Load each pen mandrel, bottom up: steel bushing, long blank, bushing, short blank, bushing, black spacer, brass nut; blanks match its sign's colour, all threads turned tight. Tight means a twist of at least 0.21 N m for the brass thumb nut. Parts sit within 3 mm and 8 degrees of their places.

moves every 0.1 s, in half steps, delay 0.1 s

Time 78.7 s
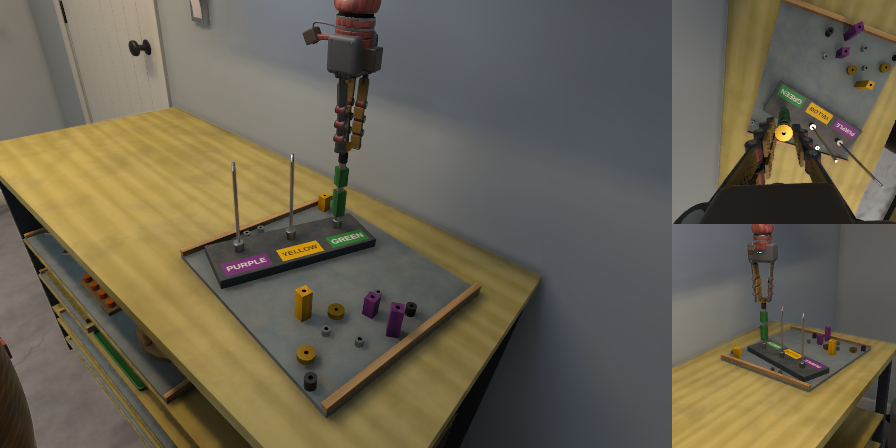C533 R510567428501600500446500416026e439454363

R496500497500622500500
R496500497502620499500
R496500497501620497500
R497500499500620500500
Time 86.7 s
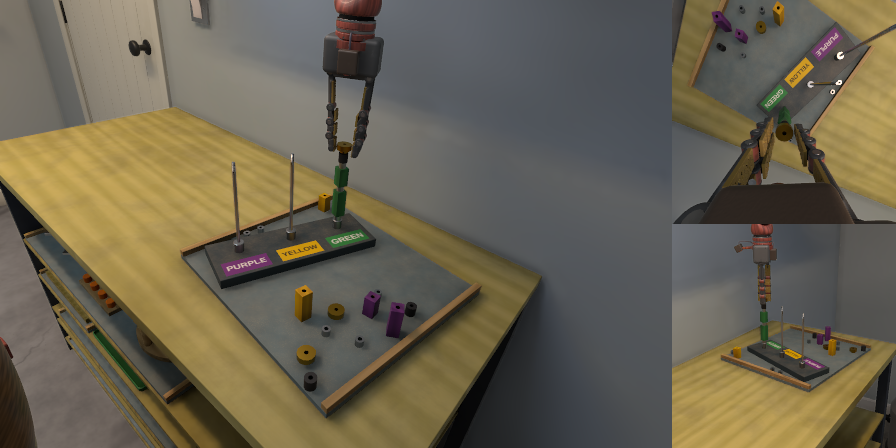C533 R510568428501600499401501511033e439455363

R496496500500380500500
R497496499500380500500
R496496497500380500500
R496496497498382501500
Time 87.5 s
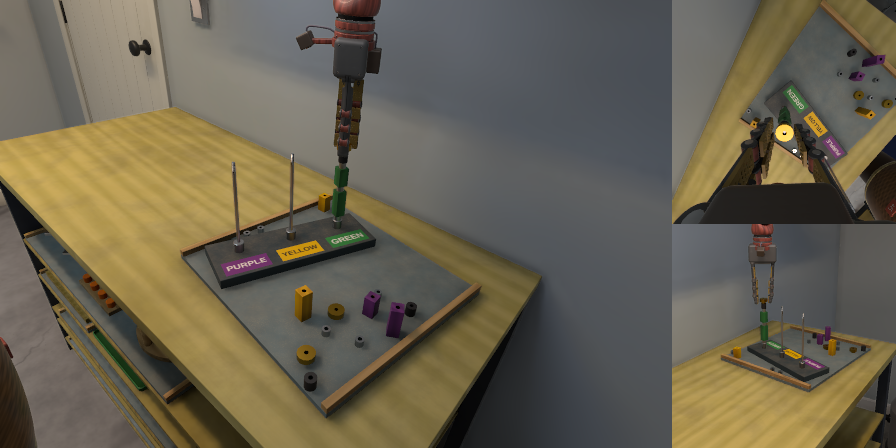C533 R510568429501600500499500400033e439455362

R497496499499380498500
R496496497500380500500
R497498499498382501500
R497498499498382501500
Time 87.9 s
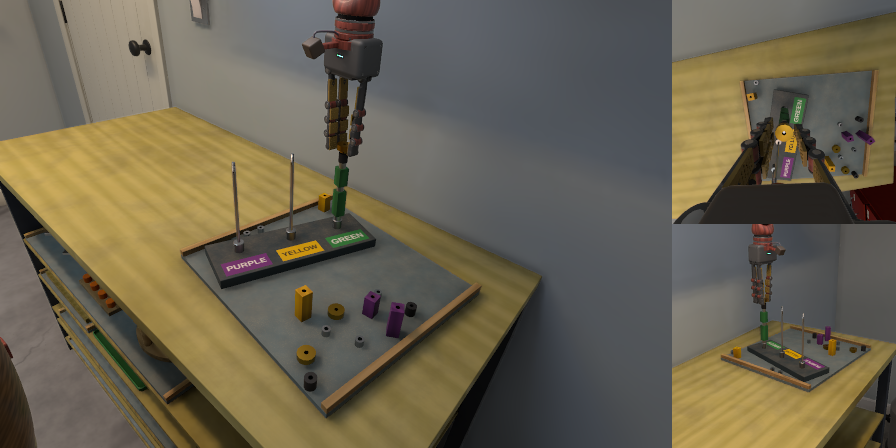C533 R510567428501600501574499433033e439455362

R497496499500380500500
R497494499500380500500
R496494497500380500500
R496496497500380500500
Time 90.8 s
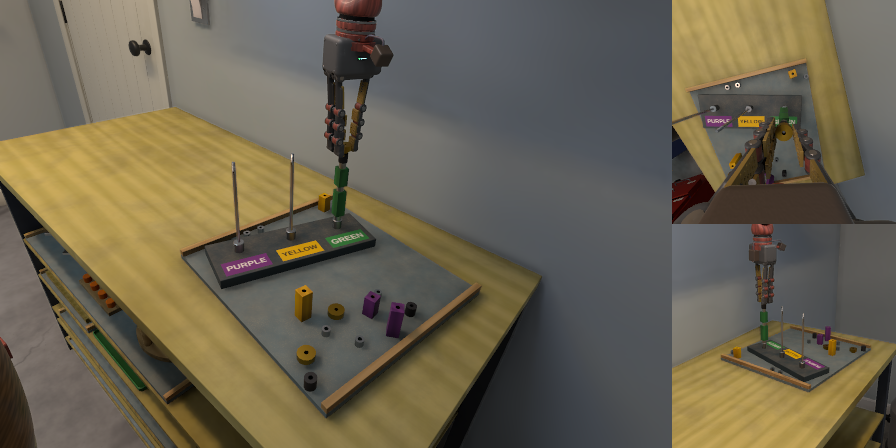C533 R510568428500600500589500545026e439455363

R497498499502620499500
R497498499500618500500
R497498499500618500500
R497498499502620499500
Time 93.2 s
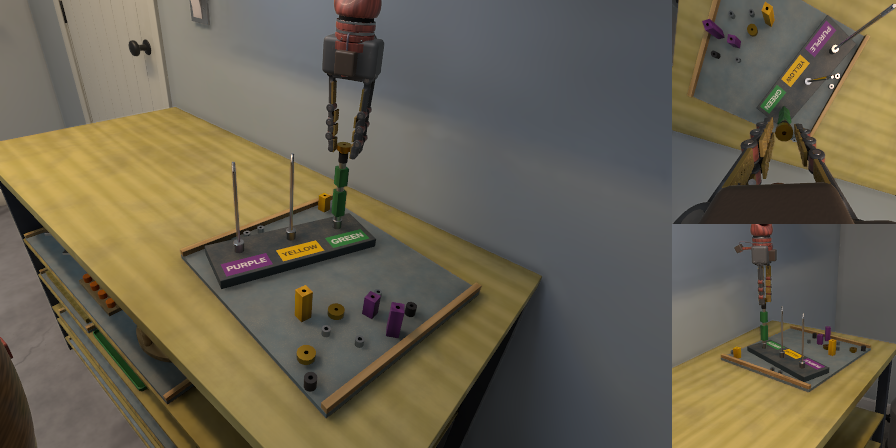C533 R510568428501600499402501522033e439456363

R496494497500380500500
R496496497500380500500
R497496499500380500500
R497496499500380500500
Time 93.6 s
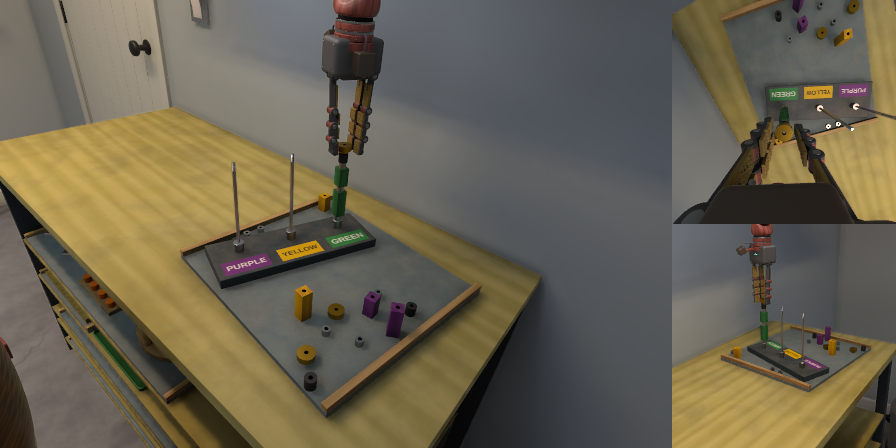C533 R510568428501600499419501442033e439455363

R497496499500380500500
R496496497500382500500
R496496497500382500500
R499496498500380500500
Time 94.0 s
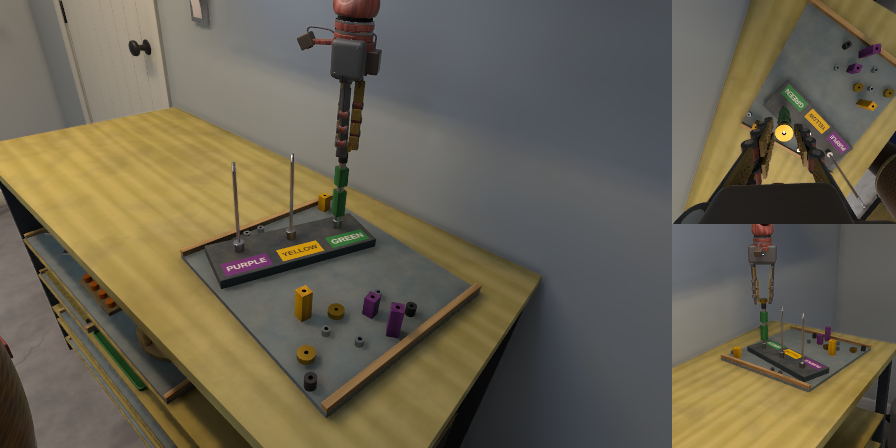C533 R510568428501600500488500401033e439455363

R499496498499380498500
R497496499499380498500
R496496500498380501500
R497496499498380501500
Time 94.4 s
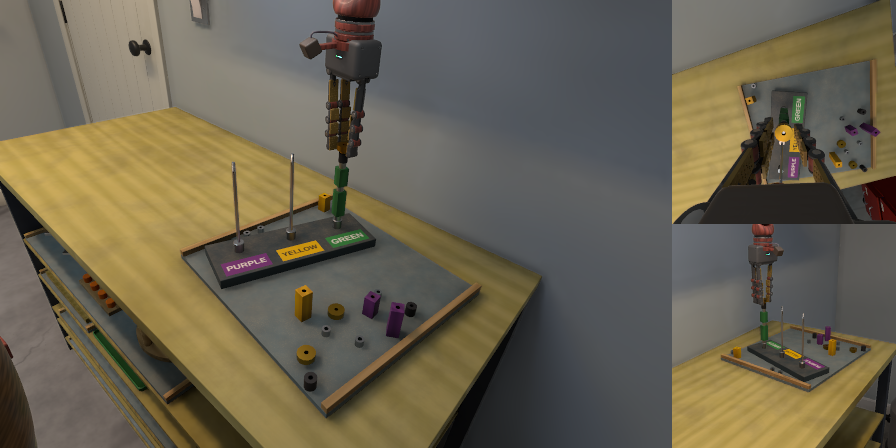C533 R510568428501600500566499425033e439455362

R497498499500382500500
R497496499500382500500
R496496497500380500500
R496496497500380500500
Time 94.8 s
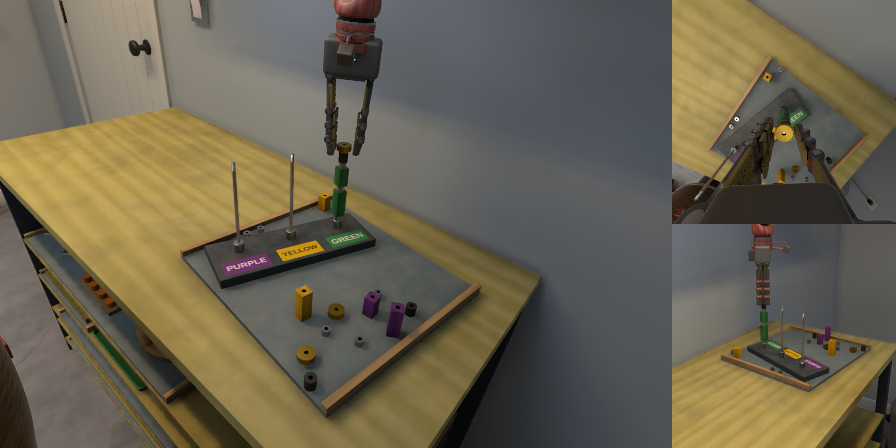C533 R510568428500600500600500499033e439455363

R496496497500380500500
R497496499499380498500
R499496498499380498500
R497496499500382500500
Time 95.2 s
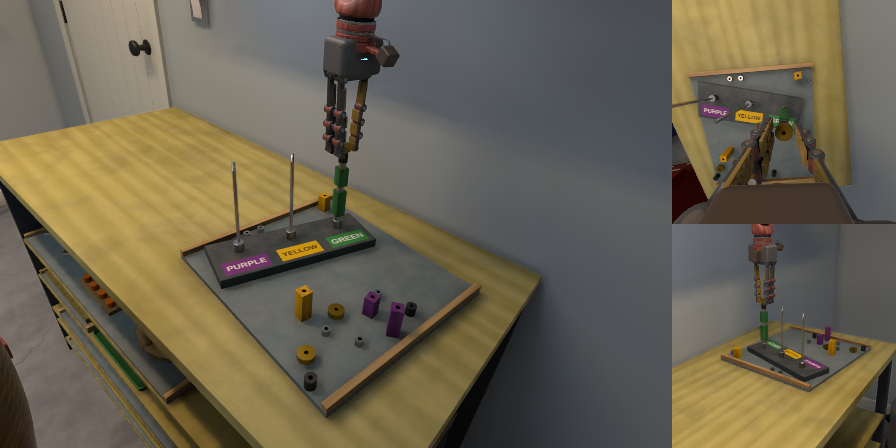C533 R510568428501600500568500574033e439455363

R497496499500382500500
R497496499500380500500
R496496497500380500500
R496496497500388500490
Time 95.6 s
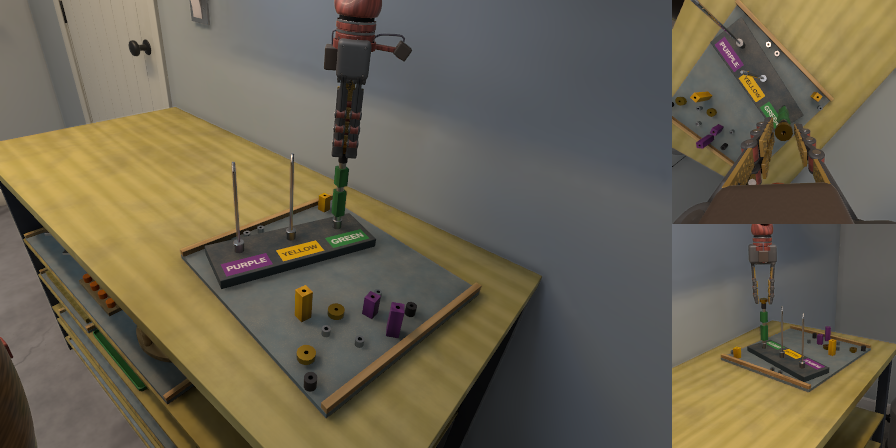C533 R510568428500600500491500600033e439455363

R497496499500422500500
R497496499500462500500
R497496499500488500500
hold
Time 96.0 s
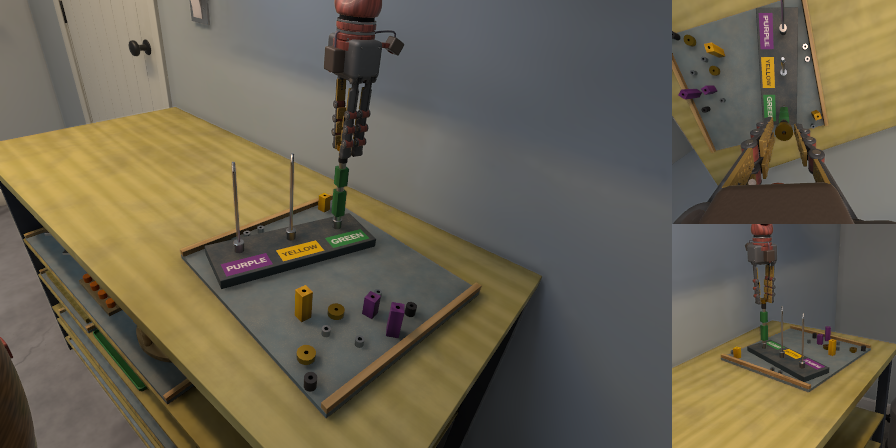C533 R510568428500600499447501585032e440456363

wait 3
R496496497500500500496
hold
hold
R496496497500548500500
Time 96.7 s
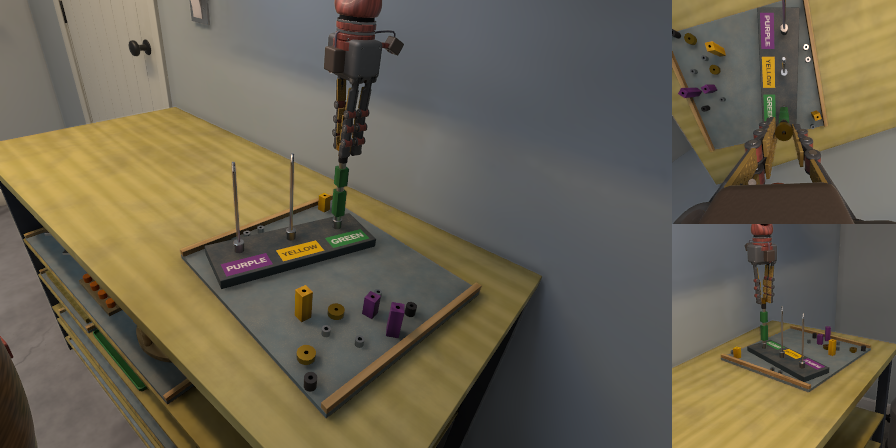C533 R510568428500600499446501584026e439455363

R496496497500594500500
R496496497500618500500
R497498499500618500500
R497498499500620500500
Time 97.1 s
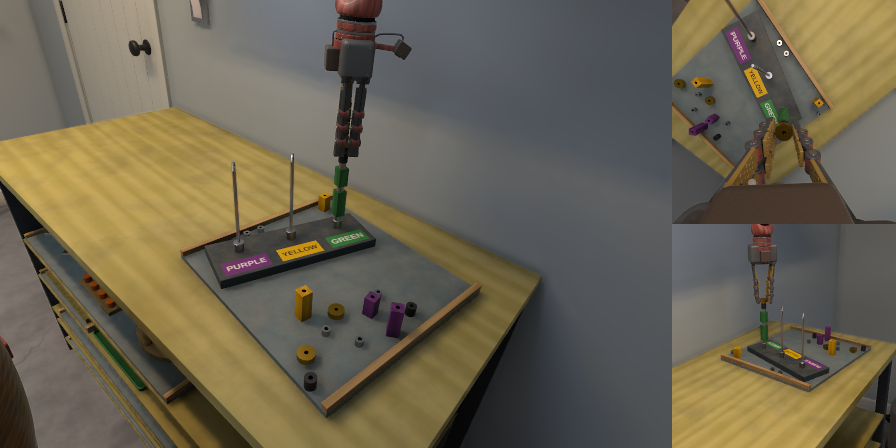C533 R510568428500600500495500600026e440455363

R497498499502620499500
R497498499502620499500
R497498499500620500500
R497498499500620500500
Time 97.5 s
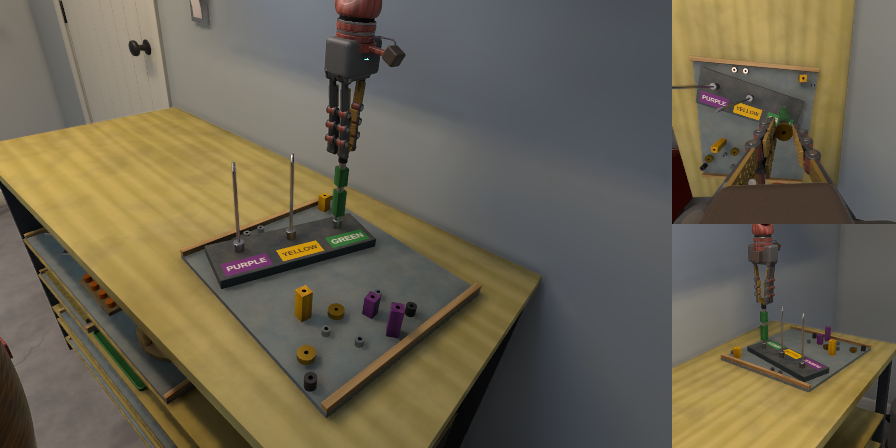C533 R510568428500600500571500571026e440455362

R497498499500620500500
R497498499500618500500
R497498499500618500500
R497498499502620499500
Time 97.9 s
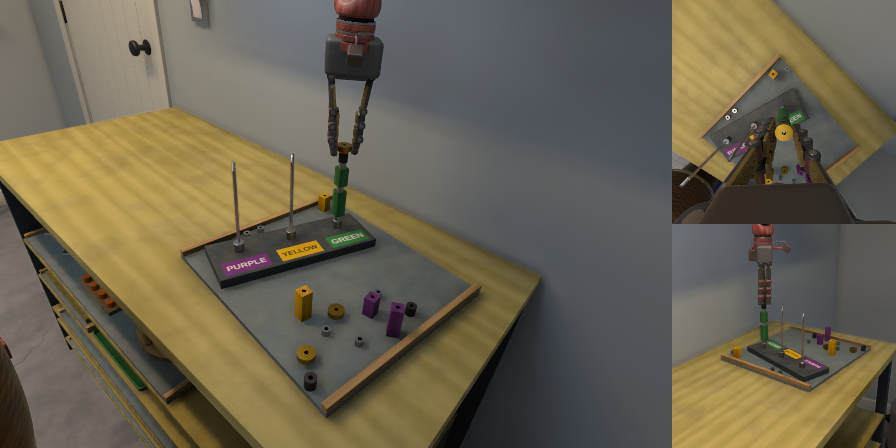C533 R510568428501600500600499495026e439455363

R497498499502620499500
R498498501502620499500
R498498501500620500500
R500498500500620500500
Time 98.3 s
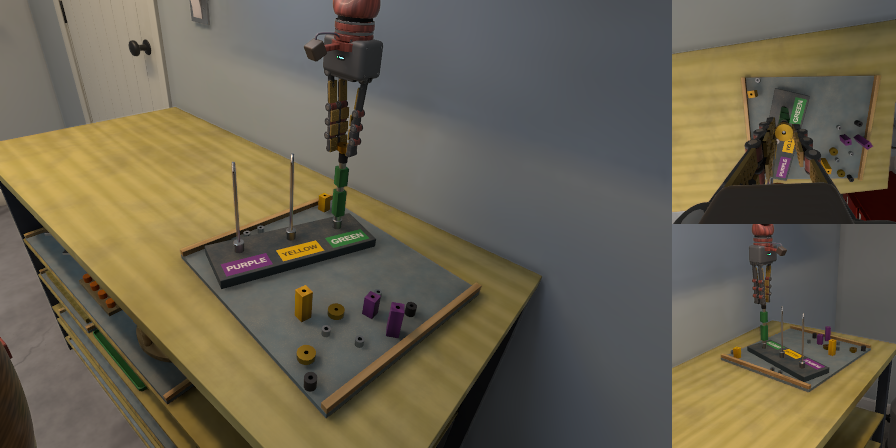C533 R510568428501600500563499422026e439455363

R499498498502620499500
R499498498501620497500
R499498498501620497500
R499498498502620499500
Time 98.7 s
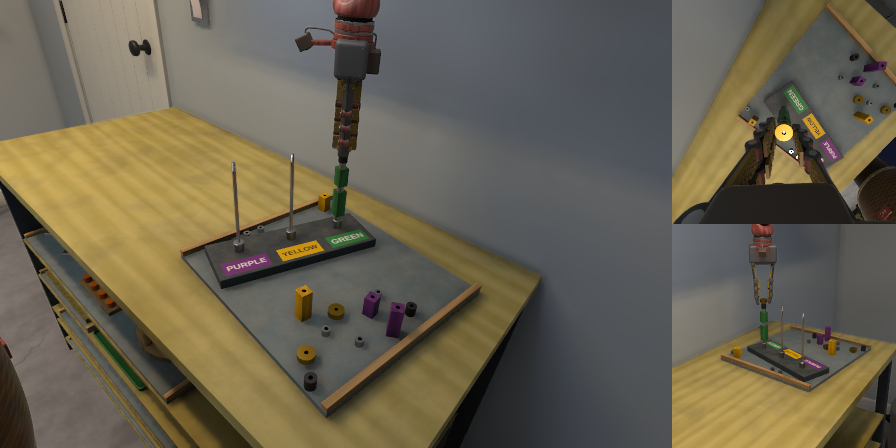C533 R510568428501600500484500401026e439455363

R499498498502618499500
R499498498502618499500
R499498498502620499500
R499498498502620499500
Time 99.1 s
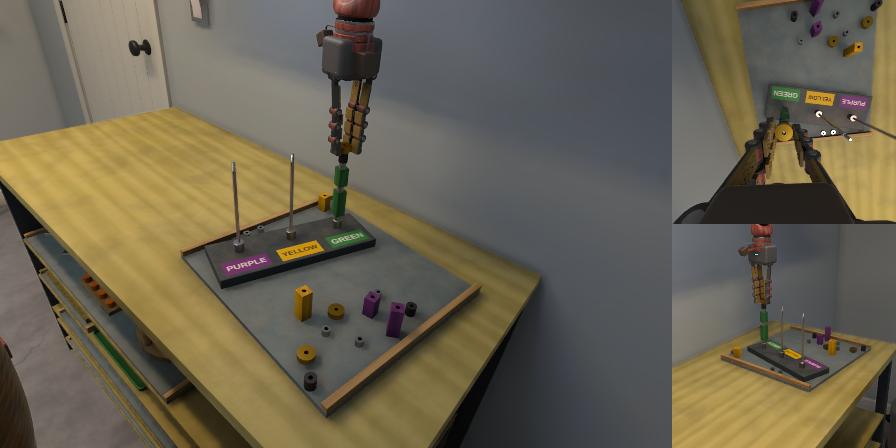C533 R510568428501600499416500445026e439456363

R499498498501620497500
R498498497501620497500
R498498497501612497510
R498498497500578500507
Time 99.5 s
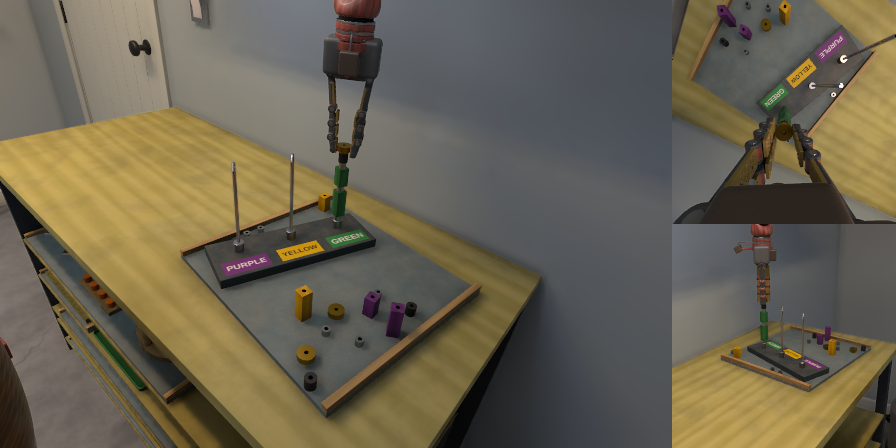C533 R510568428501600499403501526026e439456363

R496498497500530500500
R497498499500466500500
R497494499499414498500
R497494499499388498500
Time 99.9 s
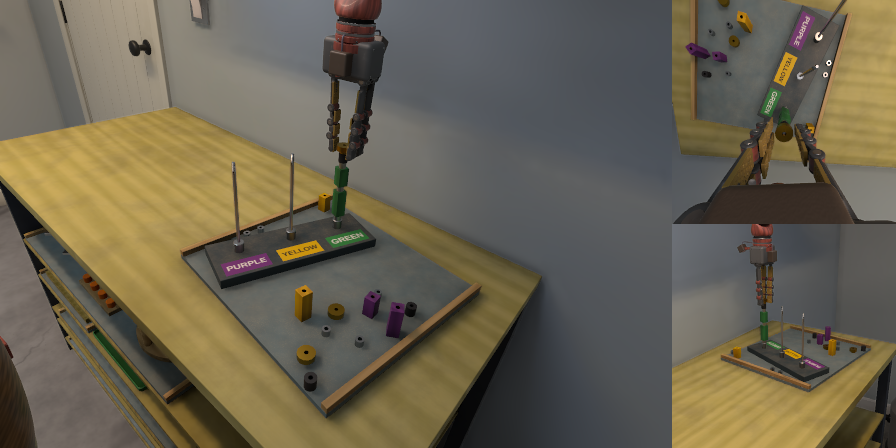C533 R510569428500600499413501549036e440456363

R497496499500382500500
R497496499500382500500
R497496499500382500500
R496496497500382500500
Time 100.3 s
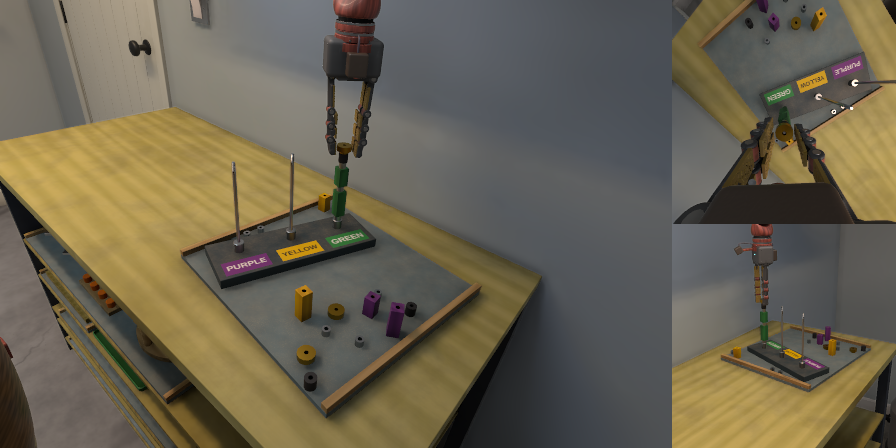C533 R510568428501600499404501471033e439456363

R496496497498382501500
R497496499500382500500
R497496499500382500500
R497496499500382500500
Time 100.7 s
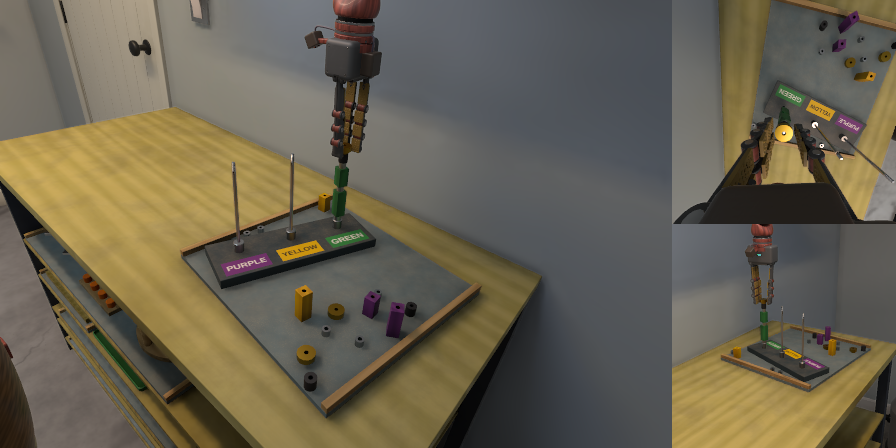C533 R510568428501600500456500410033e439455363

R499496498499380498500
R497496499499380498500
R496496497500382500500
R497496499498382501500
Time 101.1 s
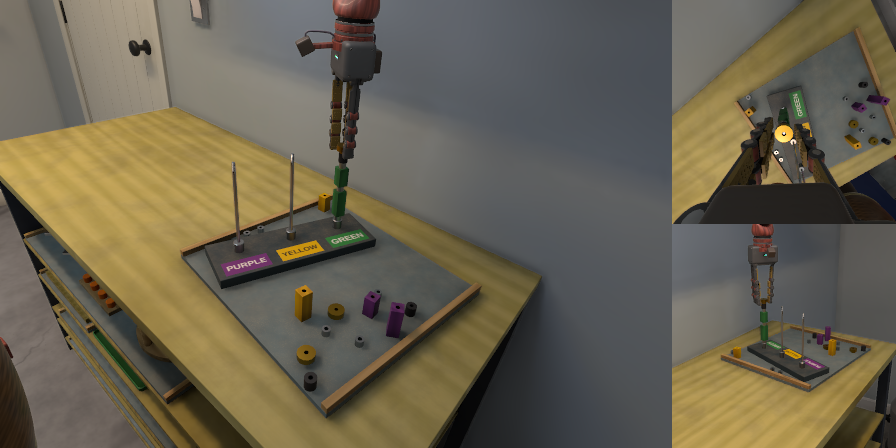C533 R510568428502600500538500407033e439455363

R499496498498382501500
R497496499500382500500
R496496497500382500500
R496496497500382500500
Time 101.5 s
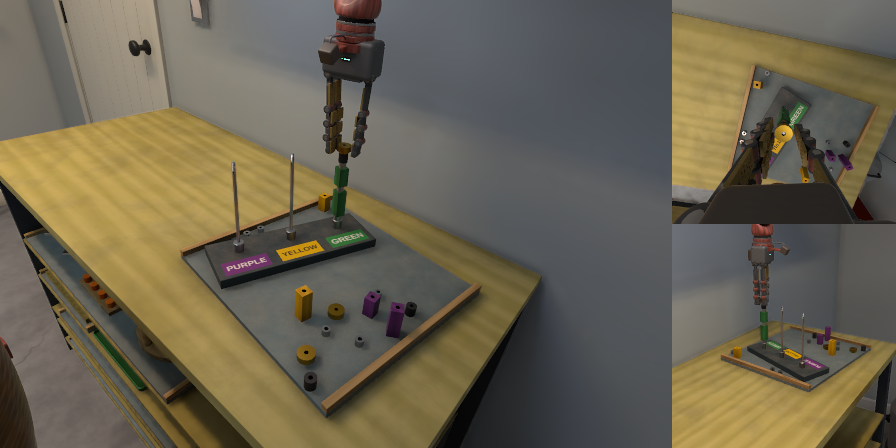C533 R510568429501600500594499465033e439455363

R497496499500382500500
R497496499500382500500
R497496499499388498482
R496496497499424498500
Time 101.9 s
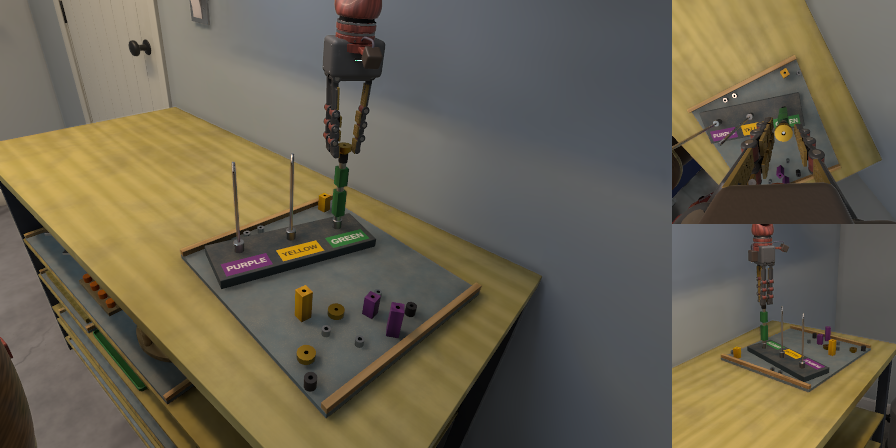C533 R510568428500600500589500545033e440456363

R496496497500462500500
hold
hold
hold
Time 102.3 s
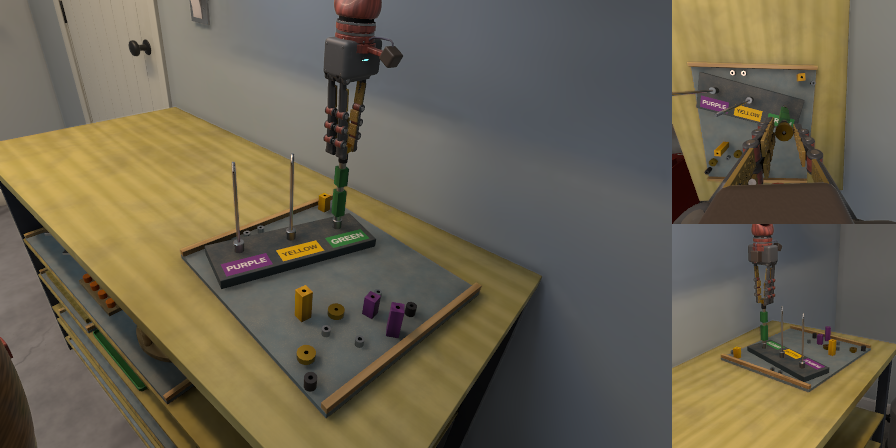C533 R510568428500600500567500574026e440455363

hold
hold
hold
hold
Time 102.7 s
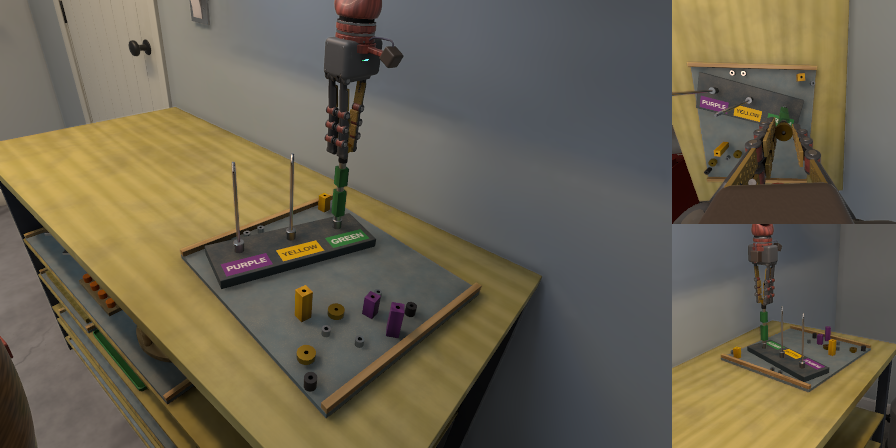C533 R510568428500600500568500574025e439455363

hold
hold
R496496497500546500500
R496496497500592500500
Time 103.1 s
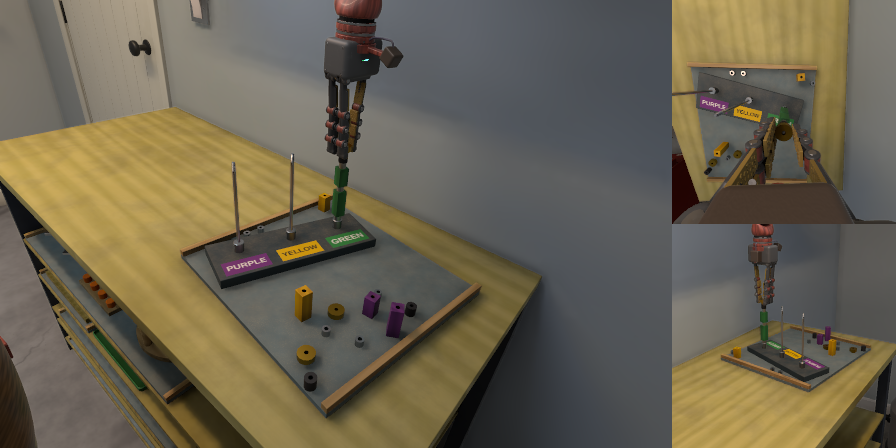C533 R510568428500600500568500574025e439455363

R496496497500616500500
R496496497500618500500
R496496497500618500500
R496498497502618499500
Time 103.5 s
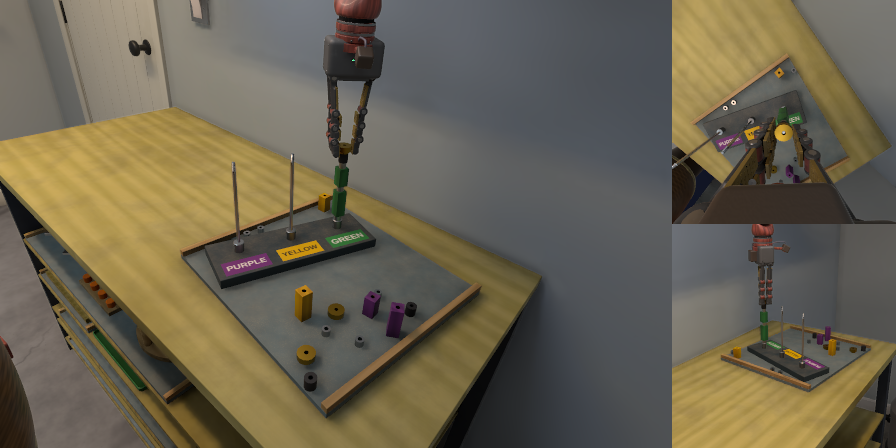C533 R510568428501600500599499512025e439455362

R496498497502618499500
R496498497500620500500
R497498499500620500500
R497498499500618500500
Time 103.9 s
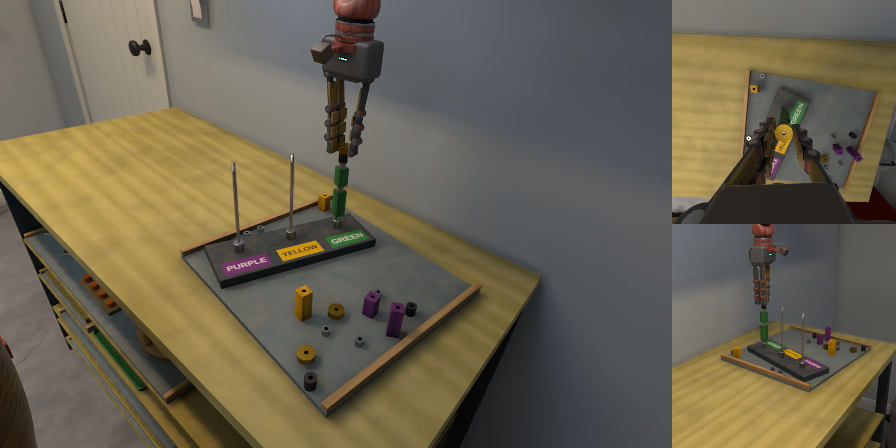C533 R510568428501600500576499435025e439455362

R497498499500618500500
R497498499502618499500
R499498498502620499500
R499498498502614499500
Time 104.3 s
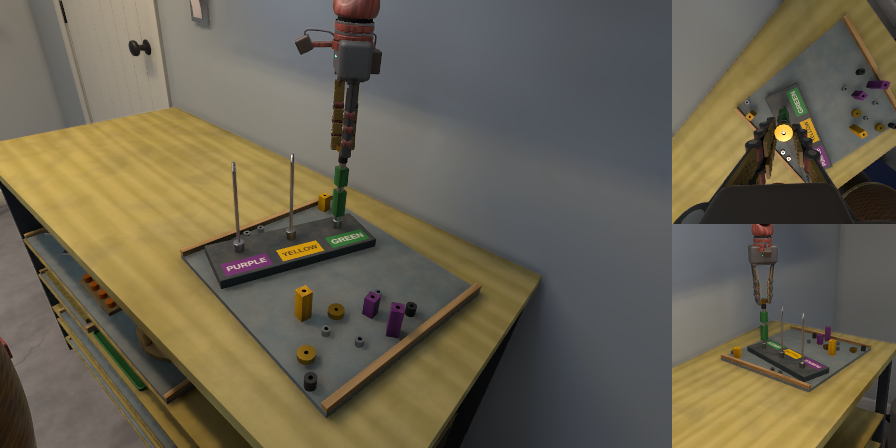C533 R510568428501600500503500400025e439455363

R499498498502588499500
R499498498502560499500
R497496499500490500500
hold
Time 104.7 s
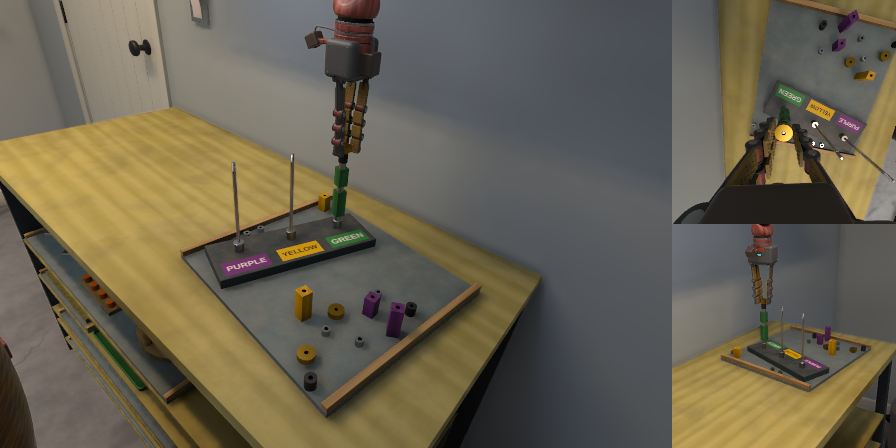C533 R510568428501600500444500417025e439455363

hold
hold
hold
R497496499500512500500
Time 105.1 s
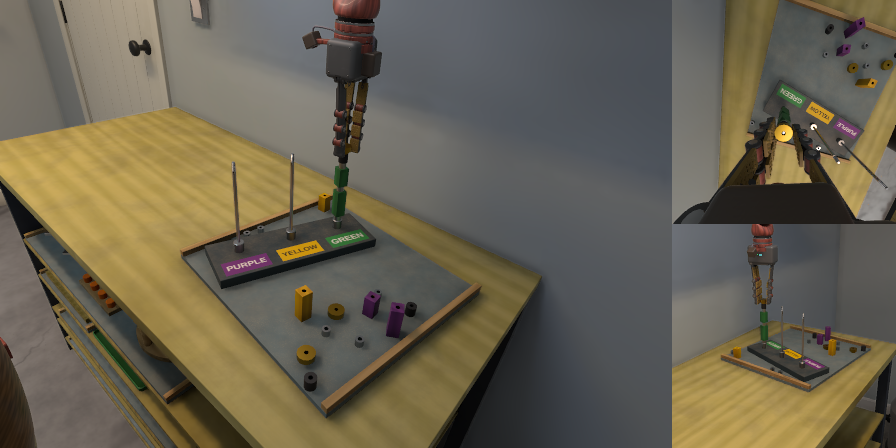C533 R510568428501600500454500411025e439455363

R497496499500526500500
R497496499500536500500
R497496499500536500500
R497496499500524500500
